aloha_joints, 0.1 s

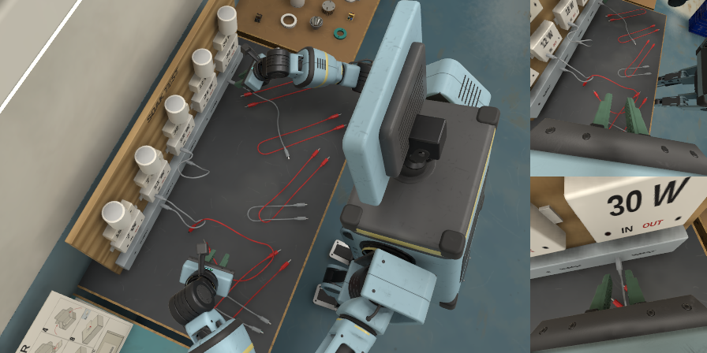R joints 53 31 -27 98 25 -80 26, 615 -283 100, 60 0 -80, 2 -100 1, 24. L joints 118 83 -89 115 126 -73 -55, 403 307 292, 7 -63 -77, -100 -9 -2, 24. Torso joints 460. Base. Camera 219 489 1446, 13 -34 -93, -92 -39 1
[2.055, 1.442, -1.552, 2.009, 2.195, -1.271, -0.959, 0.22, 0.918, 0.534, -0.466, 1.714, 0.441, -1.401, 0.459, 0.22, 0.460, 0.000, 0.000, 0.000]

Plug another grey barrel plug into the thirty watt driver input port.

[2.056, 1.441, -1.552, 2.009, 2.195, -1.271, -0.959, 0.22, 0.868, 0.605, -0.446, 1.835, 0.568, -1.408, 0.358, 0.22, 0.460, 0.000, 0.000, 0.000]
